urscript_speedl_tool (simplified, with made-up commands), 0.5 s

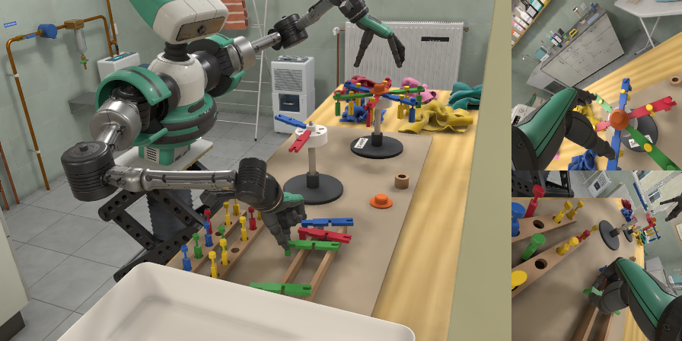R 25 587 858, 25 97 -6, 24 0 97, 2, tips 15 34 124, 17 58 125, 7 44 67, -10 40 60, -21 39 54. L 324 374 1402, 0 100 -1, -97 0 25, 96, tips 15 12 123, 21 -106 124, 4 -106 125, -13 -107 122, -28 -104 102. Base. Camera 640, -3 44 90, 100 7 0

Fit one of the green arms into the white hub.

right: speedl(in_tool([-0.042, 0.023, -0.089, -0.02, -0.02, -0.05]), a=5)
right: rq_move(255)
right: set_thumb([0.000, 0.000, 0.000])
right: set_index([0.000, 0.000, 0.000])
right: set_middle([0.000, 0.000, -0.009])
right: set_ring([0.000, 0.003, -0.006])
right: set_little([-0.001, 0.002, -0.004])
left: speedl(in_tool([0.000, 0.000, 0.000, 0.00, 0.00, 0.00]), a=5)
left: rq_move(0)
left: set_thumb([0.000, 0.000, 0.000])
left: set_index([0.000, 0.000, 0.000])
left: set_middle([0.000, 0.000, 0.000])
left: set_ring([0.000, 0.000, 0.000])
left: set_little([0.000, 0.000, 0.000])
set_base([0.000, 0.000, 0.000])
